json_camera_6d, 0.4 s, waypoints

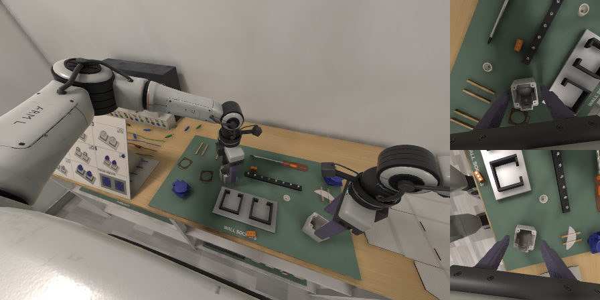R 289 206 430, 0 68 73, 66 -55 51, 75. L 16 84 593, 0 68 73, 32 70 -64, 75. Base. Camera 546, 0 -68 -74
{"right": {"position": [0.289, 0.206, 0.430], "rotation": [-0.755, -0.481, 0.446, 0.656, -0.555, 0.512], "gripper": 0.075}, "left": {"position": [0.016, 0.084, 0.593], "rotation": [0.947, -0.236, 0.218, 0.321, 0.695, -0.643], "gripper": 0.075}, "base": [0.000, 0.000, 0.000]}

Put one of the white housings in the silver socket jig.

{"right": {"position": [0.289, 0.206, 0.430], "rotation": [-0.755, -0.481, 0.446, 0.656, -0.555, 0.512], "gripper": 0.075}, "left": {"position": [0.016, 0.084, 0.593], "rotation": [0.947, -0.236, 0.218, 0.321, 0.696, -0.643], "gripper": 0.044}, "base": [0.000, 0.000, 0.000]}
